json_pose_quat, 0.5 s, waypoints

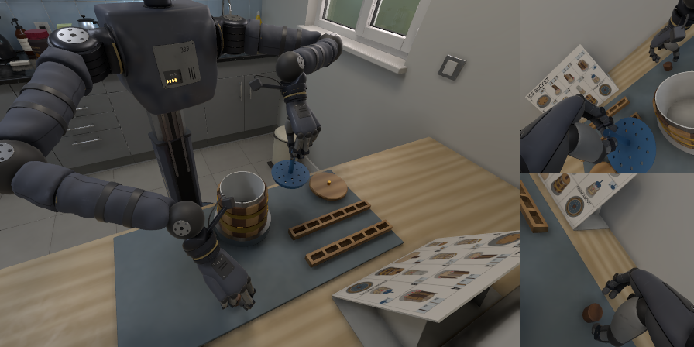R 637 -168 949, 0 0 -100, 97 24 0, 49, tips 15 15 125, 23 79 126, 6 80 126, -10 40 66, -21 39 60. L 495 135 1125, 1 0 -100, -96 28 -1, 5, tips 15 -35 124, 24 -56 126, 6 -55 125, -9 -41 58, -21 -41 52. Base. Camera 843 -290 1530, -56 49 -67, 63 78 5
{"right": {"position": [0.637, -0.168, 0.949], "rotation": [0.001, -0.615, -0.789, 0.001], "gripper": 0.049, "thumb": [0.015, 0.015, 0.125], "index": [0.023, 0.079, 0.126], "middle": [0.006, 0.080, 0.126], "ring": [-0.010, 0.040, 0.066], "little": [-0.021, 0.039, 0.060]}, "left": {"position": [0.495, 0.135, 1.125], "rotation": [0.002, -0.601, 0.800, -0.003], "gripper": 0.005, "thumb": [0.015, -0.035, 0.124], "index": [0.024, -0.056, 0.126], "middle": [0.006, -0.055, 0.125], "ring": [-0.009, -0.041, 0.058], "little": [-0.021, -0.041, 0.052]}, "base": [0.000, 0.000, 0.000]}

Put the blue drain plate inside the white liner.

{"right": {"position": [0.636, -0.168, 0.949], "gripper": 0.046, "thumb": [0.015, 0.017, 0.125], "index": [0.023, 0.077, 0.126], "middle": [0.006, 0.077, 0.126], "little": [-0.021, 0.039, 0.059]}, "left": {"position": [0.469, 0.040, 1.175], "rotation": [-0.003, -0.603, 0.798, -0.003], "gripper": 0.000, "thumb": [0.016, -0.046, 0.120], "index": [0.023, -0.049, 0.123], "middle": [0.006, -0.051, 0.123], "ring": [-0.009, -0.041, 0.057], "little": [-0.021, -0.042, 0.051]}}
